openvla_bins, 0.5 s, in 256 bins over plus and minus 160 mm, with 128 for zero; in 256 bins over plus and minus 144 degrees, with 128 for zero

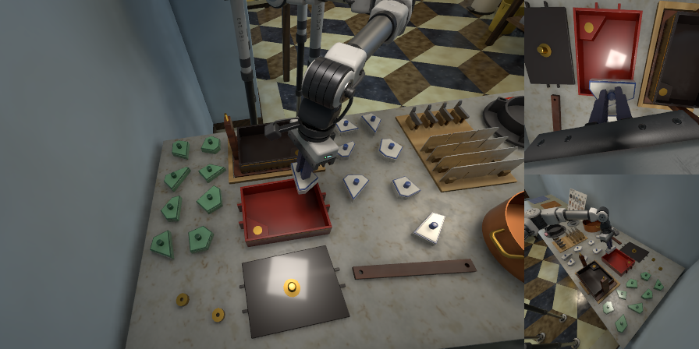R 97 -9 551, -3 62 79, -40 -73 55, 14. Base. Camera 623, -9 -56 -83

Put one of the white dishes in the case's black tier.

103 59 177 132 154 166 0 128 128 128
